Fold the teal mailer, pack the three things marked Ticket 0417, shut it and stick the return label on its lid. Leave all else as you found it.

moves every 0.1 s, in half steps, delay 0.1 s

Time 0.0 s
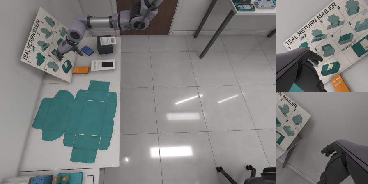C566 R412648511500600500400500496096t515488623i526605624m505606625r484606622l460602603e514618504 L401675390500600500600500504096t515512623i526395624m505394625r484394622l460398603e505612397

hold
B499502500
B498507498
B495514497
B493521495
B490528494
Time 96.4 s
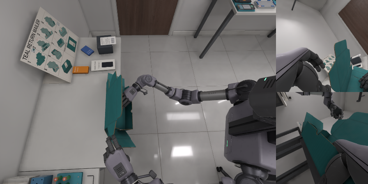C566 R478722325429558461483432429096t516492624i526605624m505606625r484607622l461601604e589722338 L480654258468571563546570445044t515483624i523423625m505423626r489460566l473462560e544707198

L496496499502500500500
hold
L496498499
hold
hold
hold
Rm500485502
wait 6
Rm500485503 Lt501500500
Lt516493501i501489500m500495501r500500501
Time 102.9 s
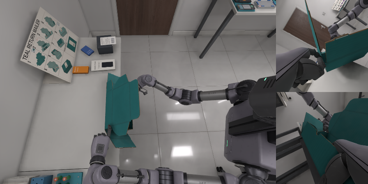C566 R478722325429558461483432429096t516492624i526605624m505606625r484607622l461601604e589721338 L458694270473584546471538412000t533422594i527389618m505460564r489463559l473464555e534691221

Li500502503
hold
L493494493i500502501
Rm500484503 L489488483499500504500i500502501
L487486470i500500501
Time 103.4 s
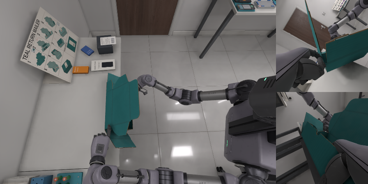C566 R478722325429558461483432429096t516492624i526605624m505606625r484607622l461601604e589721338 L457693269472584546471538412000t533422594i526391621m505460564r489463559l473464555e534690220

L487490456i500499500
L489494443505502503500
L490496435511504508500
L491498429518506511500
L491500429523508515500
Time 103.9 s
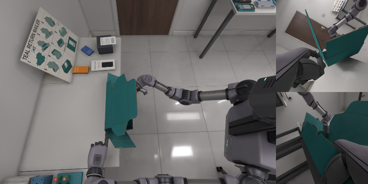C566 R478722325429558461483432429096t516492624i526605624m505606626r484607622l461601604e589722338 L455692256469580551467541415000t533422594i526390621m505460564r489463559l473464555e534689209

Rm500485502 L500512439525506518500
L517526455528502522500
L536540474526496522500
L549546488524490521500
L553538504519490517500
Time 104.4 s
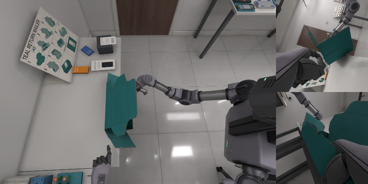C566 R478722325429558461483432429096t516492624i526605624m505606626r484607622l461601604e589721338 L460697245457561567458552426000t533422594i526390621m505460564r489463559l473464555e546705190

L555528513514490514500
L552516518510490511500
Rm500485501 L548510521507490507500
L542504524503492504500
L539498526498494502500
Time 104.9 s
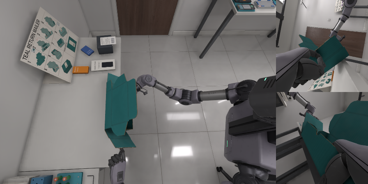C566 R478722325429558461483432429096t516492624i526605624m505606625r484607622l461601604e589721338 L474703249445549567460555427000t533422594i526390621m505460564r489463559l473464555e562718179

L535496527494496501500
L531496529494496499500
L527494532491496497500
L524492535490496500500i500499500
L520490537488494500500
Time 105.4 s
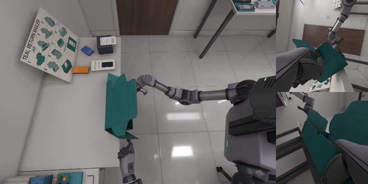C566 R478722325429558461483432429096t516492624i526605624m505606625r484607622l461601604e589721338 L484702257442554561464550422000t533422594i526391621m505460564r489463559l473464555e566724182

L518490538488494500500
L513490528492496499500
L504494512496498499500
hold
Rm500485502
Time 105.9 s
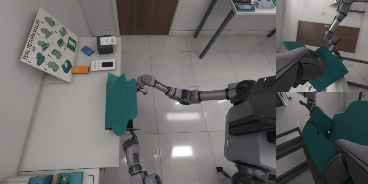C566 R478722325429558461483432429096t516492624i526605624m505606625r484607622l461601604e589721338 L488701264440558555467545417000t533422594i526390622m505460564r489463559l473464555e566728191

Li500498499
Li500499499
Lt500506508i500500501m500501504
Lt497528524i500502501m500500522r500499501
Lt490564531i500503502m500474552r500499504l500499502
Rm500485503 Lt486574521i500504502m500441554r500498506l500499503
Lt486560505m500442534r500498506l500499504
